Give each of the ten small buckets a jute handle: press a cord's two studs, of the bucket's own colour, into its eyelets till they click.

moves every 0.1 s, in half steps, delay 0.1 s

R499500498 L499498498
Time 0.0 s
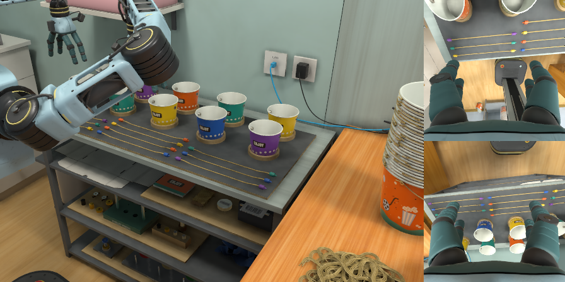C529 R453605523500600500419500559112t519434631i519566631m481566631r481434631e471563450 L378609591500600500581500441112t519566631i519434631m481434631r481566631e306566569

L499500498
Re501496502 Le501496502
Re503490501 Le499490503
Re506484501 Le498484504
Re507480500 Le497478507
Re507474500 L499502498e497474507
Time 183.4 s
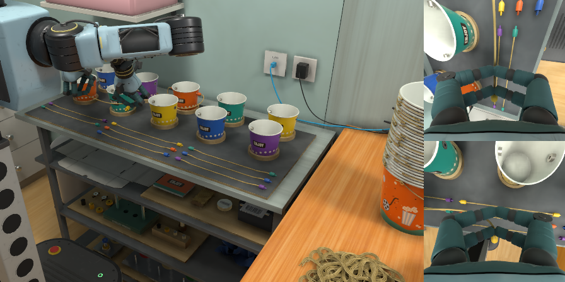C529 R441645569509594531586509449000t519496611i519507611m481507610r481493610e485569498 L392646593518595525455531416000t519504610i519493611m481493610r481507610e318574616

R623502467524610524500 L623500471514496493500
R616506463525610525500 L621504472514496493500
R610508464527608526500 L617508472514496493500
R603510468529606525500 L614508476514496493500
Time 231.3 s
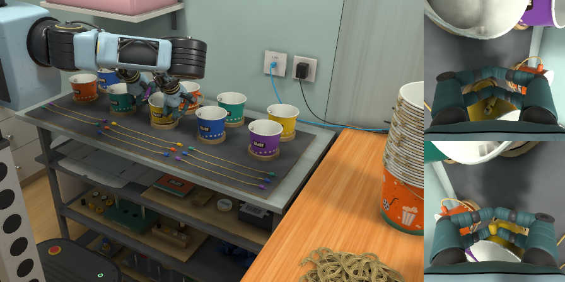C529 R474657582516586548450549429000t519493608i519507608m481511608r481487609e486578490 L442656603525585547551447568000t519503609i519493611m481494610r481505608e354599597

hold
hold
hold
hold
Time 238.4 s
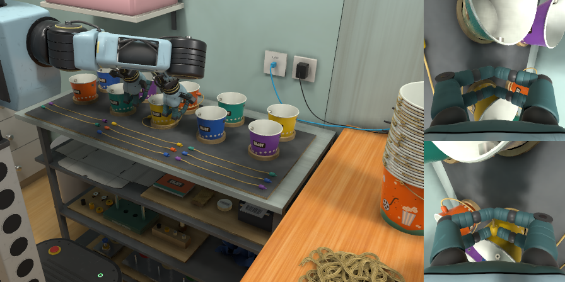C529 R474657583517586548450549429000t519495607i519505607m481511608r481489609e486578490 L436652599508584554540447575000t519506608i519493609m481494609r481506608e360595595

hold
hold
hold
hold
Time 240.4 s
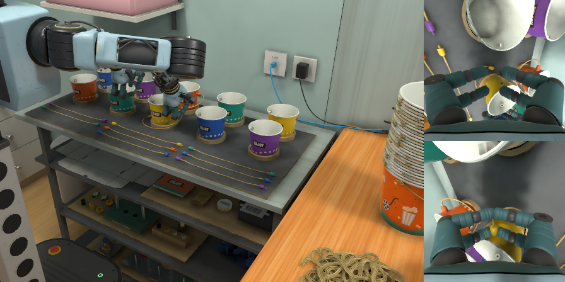C529 R474657583517586548450549429000t519495607i519505607m481511608r481489609e486578490 L428644596522591534559459570019t519518609i519483609m481484609r481516609e345592606

L462482484490590537500r500499500
L469488485492584532500i500501500r500499500
L479494491495558521500
L488496495
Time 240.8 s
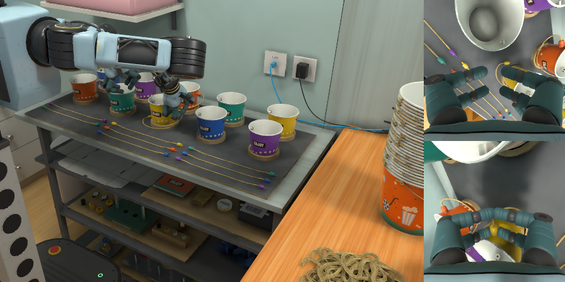C529 R474657583517586548450549429000t519495607i519505607m481511608r481489609e486578490 L424642593518596522588474540017t519517609i519483609m481484609r481516609e342588609

Lt500499500i500501500m500501500
hold
hold
hold
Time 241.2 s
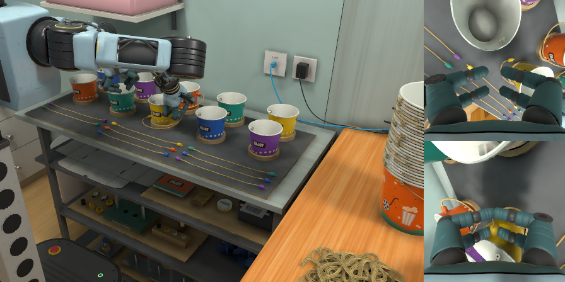C529 R474657583517586548450549429000t519495607i519505607m481511608r481489609e486578490 L423642593517596520592477532015t519516609i519484609m481484609r481516609e342587609

hold
Lt500497503i500501503m500500503r500499503
Lt500487510i500501513m500501514r500498514
Lt500473514i500504525m500504525r500496525
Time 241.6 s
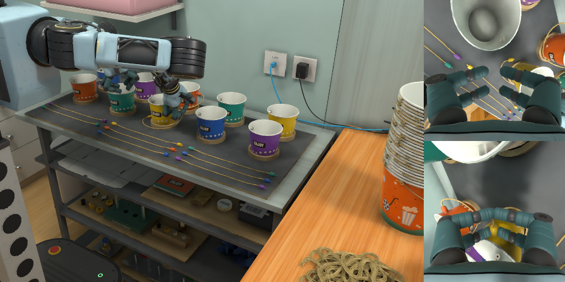C529 R474657583517586548450549429000t519495607i519505607m481511608r481489609e486578490 L423642593517596520592477532011t519512614i519485613m481485614r481515614e342587609

Lt500463509i500504526m500505525r500496525
Lt500461497i500505517m500505516r500496516
Li500506506r500496507
Lt500480489i500510501m500503502
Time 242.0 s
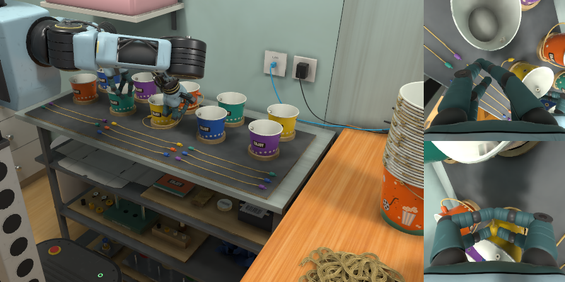C529 R474657583517586548450549429000t519495607i519505607m481511608r481489609e486578490 L423642593517597520592477532000t519482629i519472641m481488639r481512639e342587609

Lt499486490i500509500m500502500r500498500
Lt497497496i500517494m500501495r500495495
Lt488509500i500520484m500503484r500500484
Lt486516502i500516470m500497475r500503471
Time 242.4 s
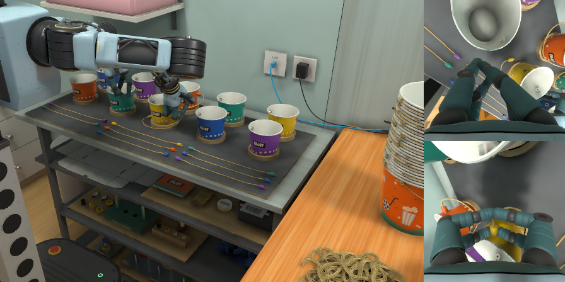C529 R474657583517586548450549429000t519495607i519505607m481511608r481489609e486578490 L423642593517597520592477532000t514484629i519475638m481492634r481507635e342587609

Lt489516502i500511472m500496474r500505474
Lt494510500i500503480m500495482
Lt496506500i500502488r500503493
Lt498501500i500499494m500496497r500504497
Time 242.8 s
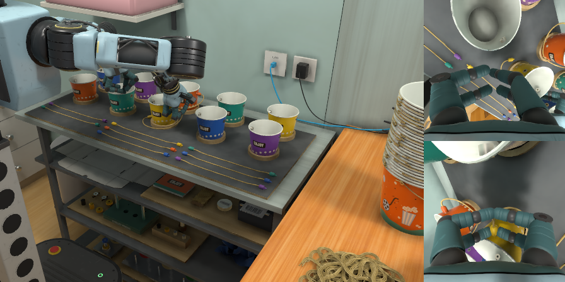C529 R474657583517586548450549429000t519495607i519505607m481511608r481489609e486578490 L423642593517597520592477532000t503499630i519486612m481489610r481511610e342587609

Li500500495m500499497r500502497
L501502497495488496500i500500497m500500497r500500496
L505508493488466490500r500499497
L514516488480440483500
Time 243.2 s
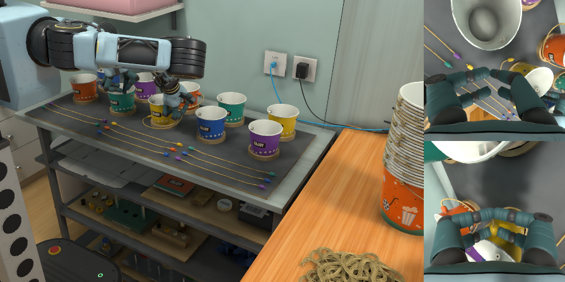C529 R474657583517586548450549429000t519495607i519505607m481511608r481489609e486578490 L423643593518597519590476538000t502499631i519486606m481487606r481513606e342588609

L521522484472418477500t499499501i500501499m500500499
L527530483466406475500i500501500
L530534484465402476500t499501501
L532540488464408478500
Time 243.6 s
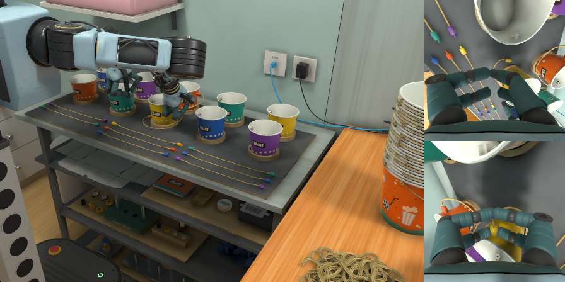C529 R474657583517586548450549429000t519495607i519505607m481511608r481489609e486578490 L428647590522597512559477577000t501499632i519487606m481487605r481513605e342595606

L533546489467418481500t500501500
L536554495468426483500
L536562499470434486500
L534564505474444489500
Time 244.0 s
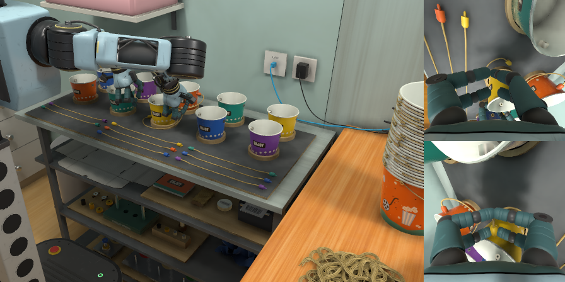C529 R474657582517586548450549429000t519495607i519505607m481511608r481489609e486578490 L433654589527596506524487596000t501500632i519487606m481487605r481512605e343601603

L531562504479456491500
L525554505487470493500
L519544501493484495500
L513534500
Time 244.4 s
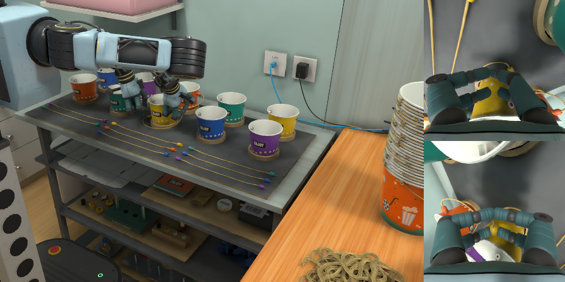C529 R474657583517586548450549429000t519495607i519505607m481511608r481489609e486578490 L438663589530595502500498600000t501500632i519487606m481487605r481512605e345606598

L511528499
L507522501
L504518500
L499512498503504501500
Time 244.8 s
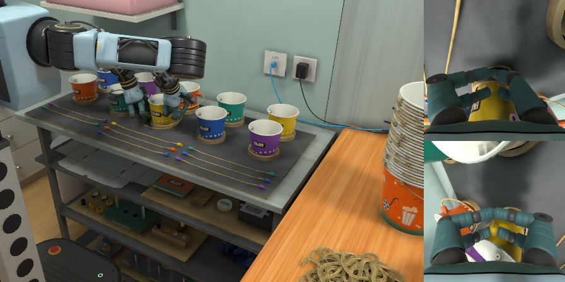C529 R474657583517586548450549429000t519495607i519505607m481511608r481489609e486578490 L440668590530595502498499600000t501500632i519487606m481487605r481512605e347608596

L490508498508510502500
L481508499514520509500
L470508498521532514500
L459508499525540518500
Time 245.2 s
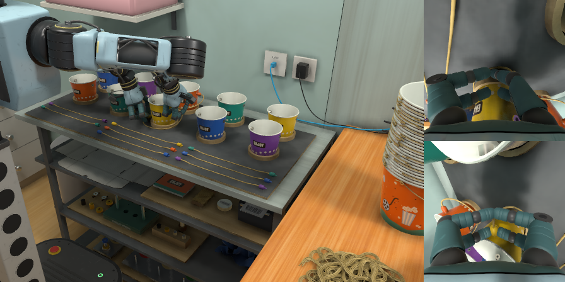C529 R474657582517586548450549429000t519495607i519505607m481511608r481489609e486578490 L439668589528596505507493600000t501499632i519487606m481487605r481512605e348607596

L453508500527544522500
L451508501528546523500
L448508500527548526500
L451508501526546527500
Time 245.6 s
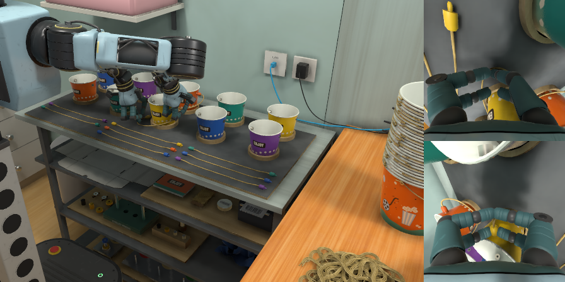C529 R474657582517586548450549429000t519495607i519505607m481511608r481489609e486578490 L433668589521597514532480593000t501500632i519487606m481487605r481512605e347605598

L455508501522540525500
Rt500506495 L465508503516530521500t500499500
Rt500503497i500494495m500490494r500511493 L476508501509518513500t500498500
Rt500499500i500499499m500495498r500506497
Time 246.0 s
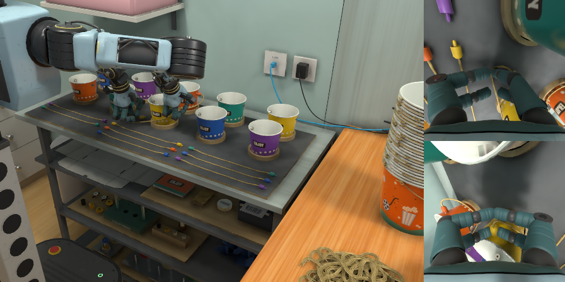C529 R474657582517586548450549429000t519495607i519505607m481511608r481489609e486578490 L428669589514597520551475583000t501502633i519487606m481487605r481512605e348603599

Rt500497501i500503500m500498499r500503498 Lt501496499
Lt501497499
hold
Rt500503498i500495497m500492495r500509494 L490508503499500503500t501495499
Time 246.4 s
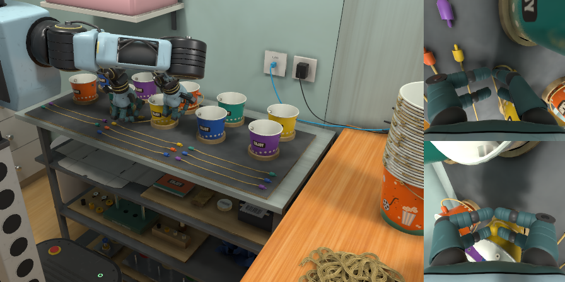C529 R474657582517586548450549429000t519492608i519508607m481512609r481488610e486578490 L428669589513597521552475582000t501503633i519487606m481487605r481512605e348603599

Rt500507495i500490493m500487491r500514490 Lt501494498
Rt500508494i500489491m500486489r500515488
Rt500504498i500495496m500490493r500511492
Rt500500501i500500501m500495497r500506496 Lt501494498
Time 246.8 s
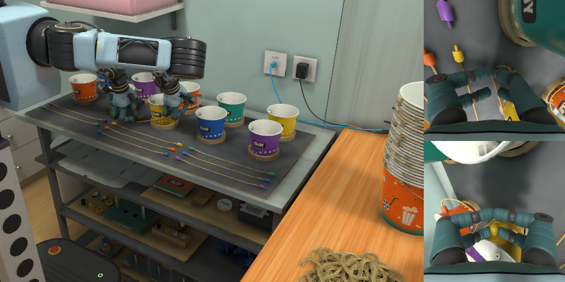C529 R474657582517586548450549429000t519494606i519505606m481511608r481489609e486578490 L427669589513597521552475582000t501502633i519487606m481487605r481512605e348603600

Rt500497502i500503502m500498499r500503498 Lt501493498
Ri500503501
Rm500497499 L495506498
Rt500503498i500496497m500492496r500508495 L496504493
Rt500507495i500490493m500487491r500513490 L498504488
